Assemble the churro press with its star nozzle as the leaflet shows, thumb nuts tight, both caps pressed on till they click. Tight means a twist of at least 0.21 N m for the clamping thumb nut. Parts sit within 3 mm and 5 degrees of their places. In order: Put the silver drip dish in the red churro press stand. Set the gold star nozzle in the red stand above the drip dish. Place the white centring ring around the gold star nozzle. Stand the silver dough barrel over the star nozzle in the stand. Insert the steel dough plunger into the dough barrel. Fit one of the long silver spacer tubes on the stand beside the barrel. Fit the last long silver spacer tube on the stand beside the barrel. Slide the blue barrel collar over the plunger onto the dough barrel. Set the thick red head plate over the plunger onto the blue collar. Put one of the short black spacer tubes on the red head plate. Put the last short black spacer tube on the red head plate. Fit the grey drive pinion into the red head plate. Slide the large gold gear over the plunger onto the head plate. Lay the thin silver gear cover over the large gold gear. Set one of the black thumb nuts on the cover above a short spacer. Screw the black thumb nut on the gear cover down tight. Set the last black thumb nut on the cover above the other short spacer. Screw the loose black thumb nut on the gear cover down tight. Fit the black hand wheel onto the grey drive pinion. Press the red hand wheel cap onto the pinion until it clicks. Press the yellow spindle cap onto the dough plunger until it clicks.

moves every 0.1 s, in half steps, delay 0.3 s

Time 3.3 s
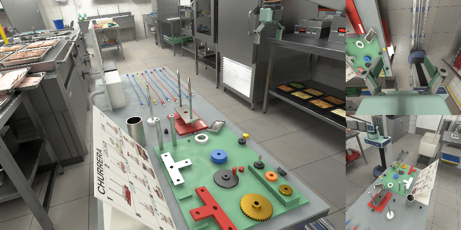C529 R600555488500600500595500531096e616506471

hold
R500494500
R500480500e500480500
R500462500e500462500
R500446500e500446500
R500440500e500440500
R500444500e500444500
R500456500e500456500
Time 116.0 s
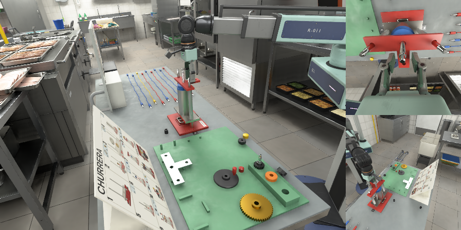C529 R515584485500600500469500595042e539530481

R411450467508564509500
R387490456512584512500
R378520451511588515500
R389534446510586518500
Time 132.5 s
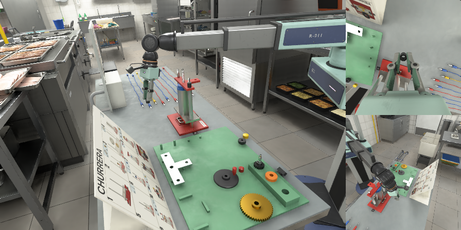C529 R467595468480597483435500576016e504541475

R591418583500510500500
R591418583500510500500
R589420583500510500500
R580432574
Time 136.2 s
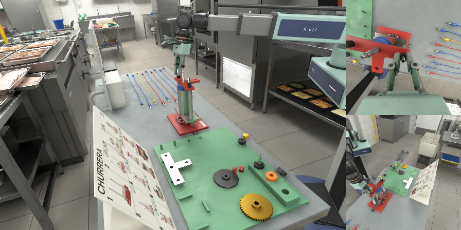C529 R502583499479597486444500583016e538530501

hold
hold
hold
R500488500
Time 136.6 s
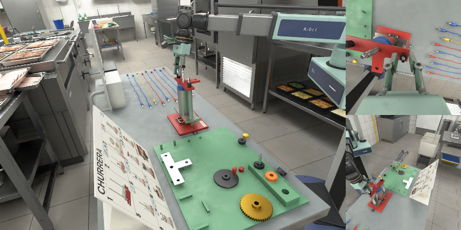C529 R502583499479597486444500583028e538530501

R500472500
R502442499
R503414497
R510396483
R520392465501500497507
R537416434502504495500
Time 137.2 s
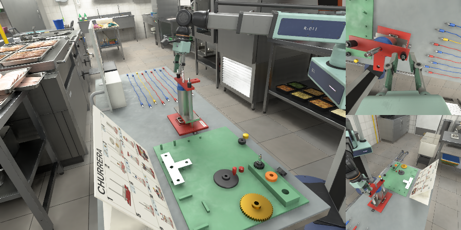C529 R502579499479597486444500583028e538527501

R552452410503506492500
R564494391503508492500
R570526385503508492500
R569546383503508492500
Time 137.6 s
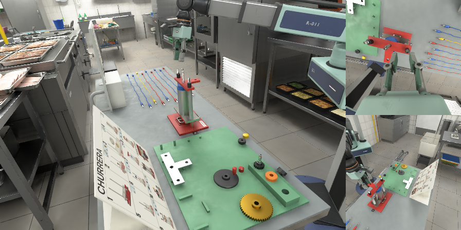C529 R505563495480597487445500583035e540513496

R569556383503508492500
R568558381501508493500
R569558383501508493500
R569556383501508493500
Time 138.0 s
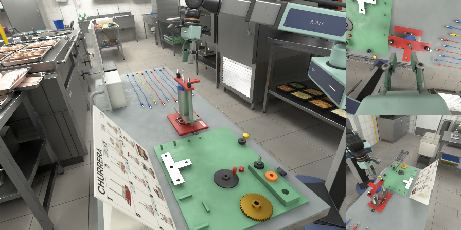C529 R515564477483598490449500586035e548514480

R569558383503508492500
R569556383503506492500
R569556383503506492500
R569556383501506493500
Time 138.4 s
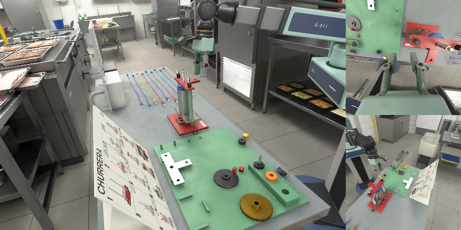C529 R526573458487599492453501588035e558522463

R569556383501508493500
R569558383503508492500
R569558383503508492500
R569558383503508492500
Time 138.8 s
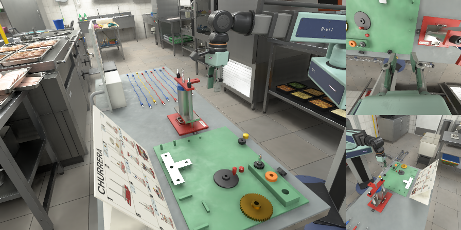C529 R536582440491599494456501590035e566530446

R569556383501508493500
R569556383501508493500
R569556383501508493500
R567560384503508492500
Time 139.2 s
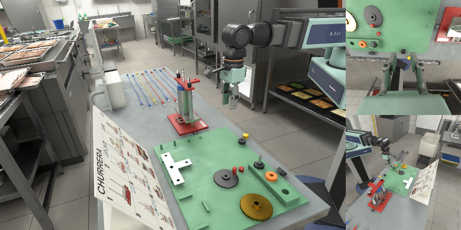C529 R547592421494600497460501592035e574537430

R565562389503506492500
R552572410502506495500
R537578436
R522572464499502498500
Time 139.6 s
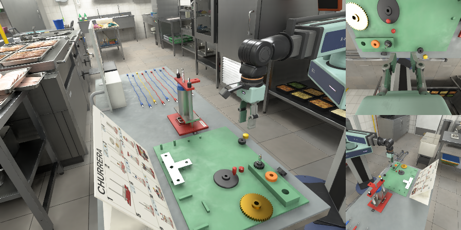C529 R558601402498600499465500594035e581544414

R510558483
R504536494
hold
hold
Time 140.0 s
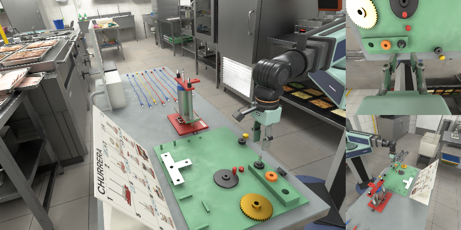C529 R565613390500600500467500594035e586554403

hold
hold
hold
hold
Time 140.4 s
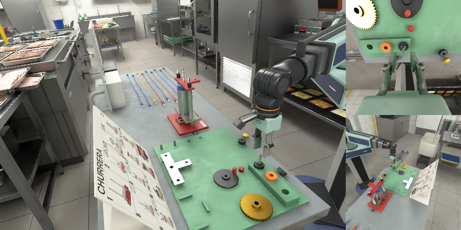C529 R565617389500600500467500594035e586558403

R498508501
R496518500500498500500
R496532500
R497542499
R500548500
R500550500
R500544500
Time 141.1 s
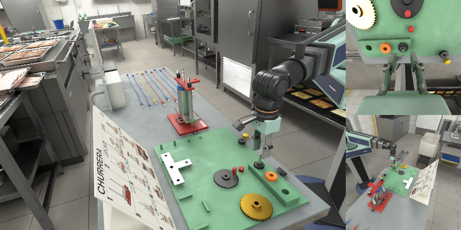C529 R565619389501600500466500594035e585559403

R500536500
R500522500
hold
hold
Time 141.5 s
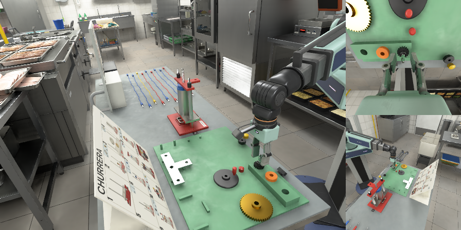C529 R565627389501600500466500594035e585566402

R500500500500500500465
R500500500
hold
hold
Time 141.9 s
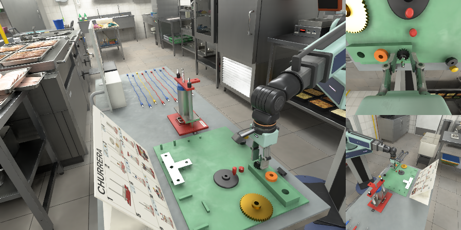C529 R565630389500600500466500594035e585568402

hold
hold
R500488500
R499474503
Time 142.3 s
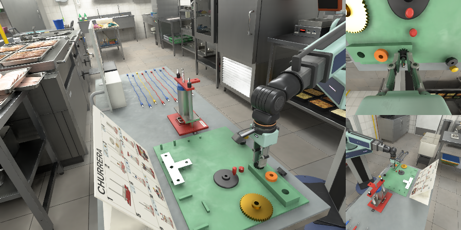C529 R565630389500600500466500594016e585568402

R494452516
R485438535
R470432566
R459432592
R450434611
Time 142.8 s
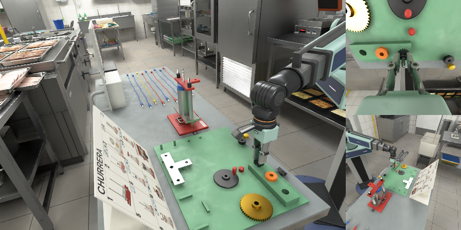C529 R564626390500600500466500594016e585565403

R445436620503502501500
R444436622
R444438622
R446438622
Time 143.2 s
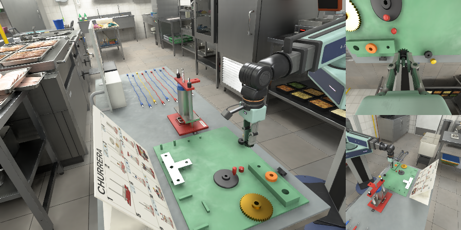C529 R558615404501600499466501594016e581557413

R446438622
R444438622
R444438622
R444436622
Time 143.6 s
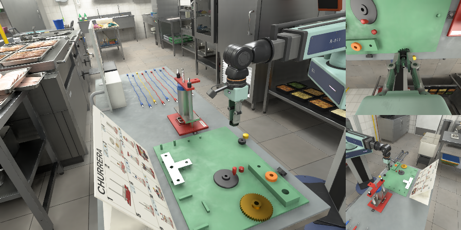C529 R549605423500600500467500594016e574548429

R444438622
R444436622501502502500
R444438622
R446436622
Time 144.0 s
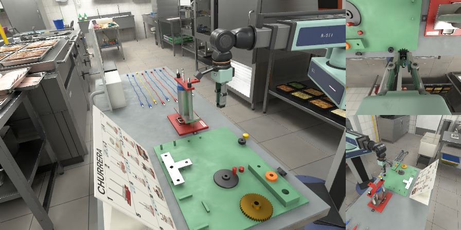C529 R541594443500600500467500594016e566540445

R446438622
R446438622
R446440622
R450452611
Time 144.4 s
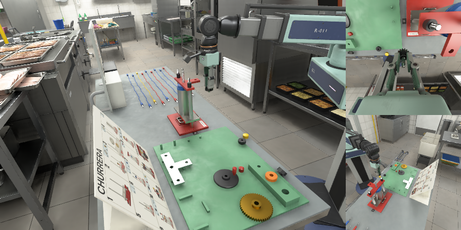C529 R532584463500600500468500595016e558532461

R458468593502502499500
R473492562
R486512532
R495518513
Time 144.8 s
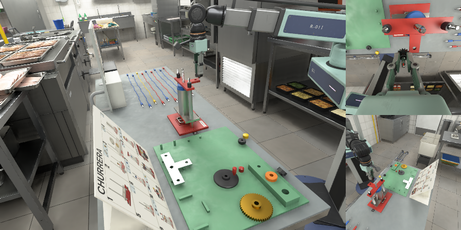C529 R524576481500600500468500595016e549524477

R499512503
hold
hold
hold
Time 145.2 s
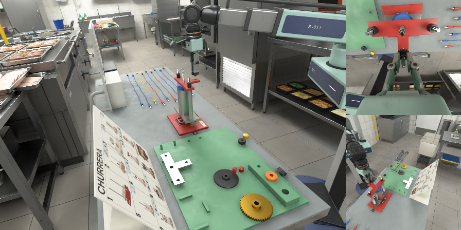C529 R521577487500600501468500595016e545524483

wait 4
R500502500
R500504500
R500508500500498500500
R500512500
R500514500
R500514500
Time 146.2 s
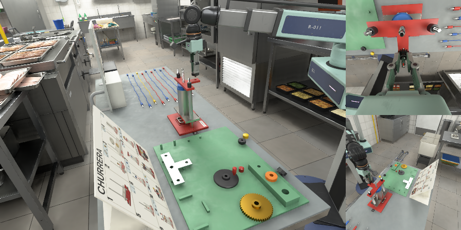C529 R521577487500600501468499595016e546524483

R500514500
R500514500
R500514500
R500514500
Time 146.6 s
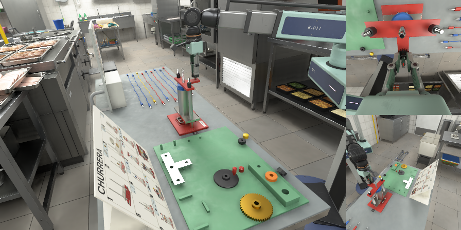C529 R521579487500600501468499595016e546526483

R500512500
R500512500
hold
hold
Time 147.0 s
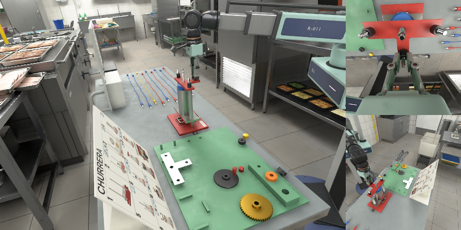C529 R521582487500600501468499595016e546528483

hold
R500502500498500501511
hold
hold
hold
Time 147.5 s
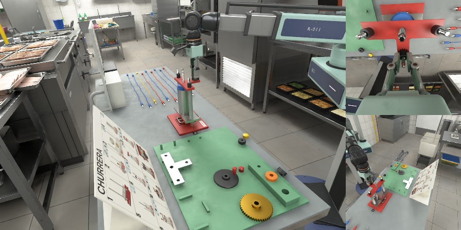C529 R521583487500600501468499595016e546529483

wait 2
R500486500
R500470500
R501440497
R501418493500500500516
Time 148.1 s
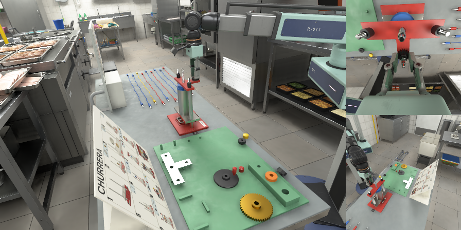C529 R521583487500600500468500595027e546529483

R508410473
R512420447
R520458415
R526500390502502499500
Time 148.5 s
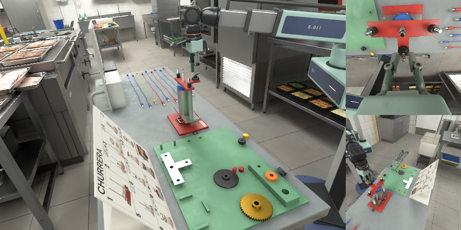C529 R521576487500600500468500595029e546523483

R529536376
R531554371500502500500
R530562369
R532564368497502499500
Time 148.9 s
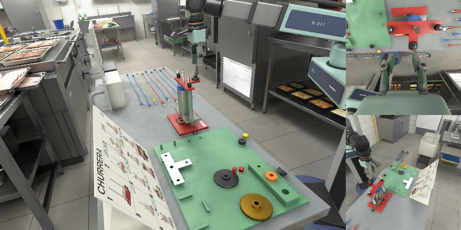C529 R524567476500600500468500595043e548516474

R530566369
R532566368
R530566369500502500500
R530566369
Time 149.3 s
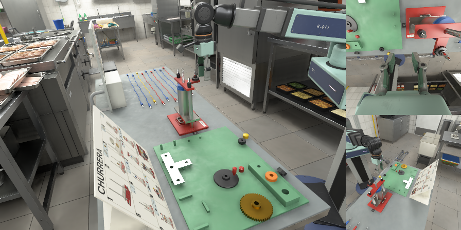C529 R528576455500600501469499595043e553524456

R530564369
R530566369498502501500
R530564369
R532566368
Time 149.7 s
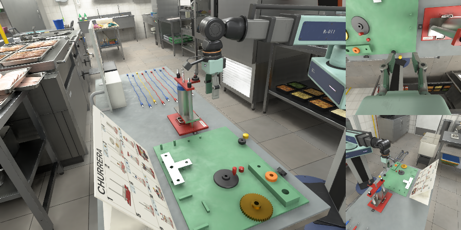C529 R533587434500600501470499595043e557533439

R530566369497502499500
R530566369
R531566371499502498500
R530564369500502500500
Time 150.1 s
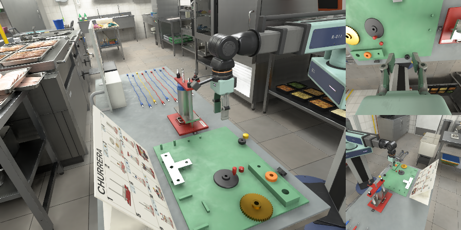C529 R538597413500600501471499596043e561541421

R532564368
R532564368498502501500
R532566368
R531566371497502499500
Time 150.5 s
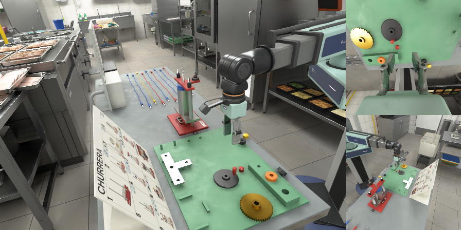C529 R542608393500600501472499596043e564550404

R529562376
R527556388499502498500
R521544412
R514532437
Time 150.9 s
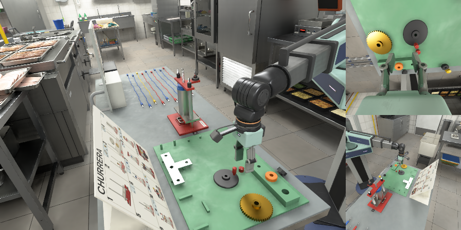C529 R547618372500600501473499596043e567559386

R508518464
hold
hold
hold
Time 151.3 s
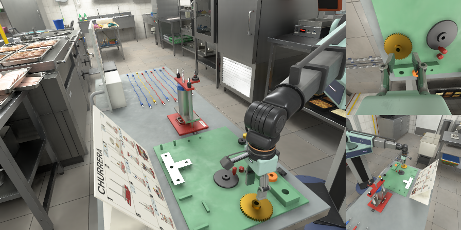C529 R551626356500600501474499596043e569566372

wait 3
R500508500
R499518498
R498534496499500503500
R498544496
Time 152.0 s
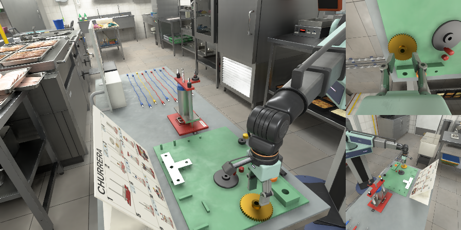C529 R551627354501600500474500596043e569567370

R498544496
R499534498
R499520498
hold
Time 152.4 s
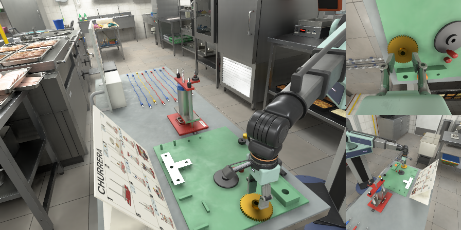C529 R551631353500600500474500596043e570570370

R500504500
R500502500500502500460
R500500500500502500460
R500500500500500500460
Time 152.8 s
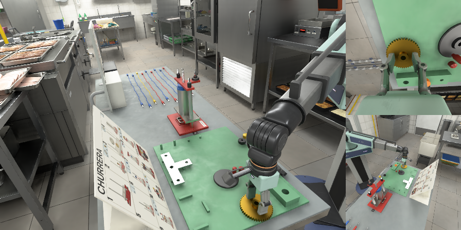C529 R551636353499600500474500596043e570574369

R500500500500500500466
hold
hold
hold
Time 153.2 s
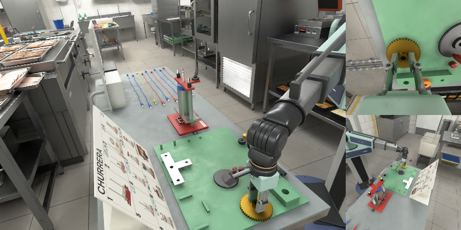C529 R551636353499600500474500597025e570574369

hold
R500486500
R500466500
R500432500
R501406502
R500404500
R501422502
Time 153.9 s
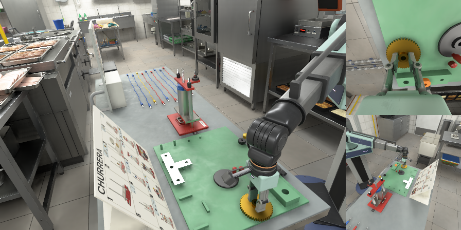C529 R551635353499600500474500597025e570573369

R500452500
R500476500
hold
hold
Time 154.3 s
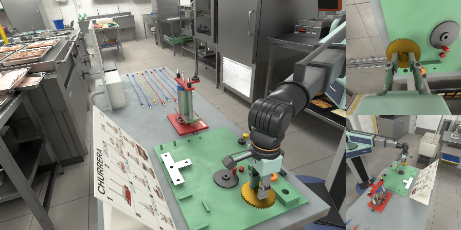C529 R551621353499600500474500597025e570561370

hold
B501498500
B505492500
B511482500
B517472500
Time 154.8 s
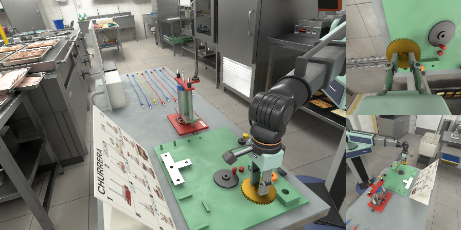C529 R551618353499600500474500597025e570559370

B522463500
B526456501
B530449501
B533444501
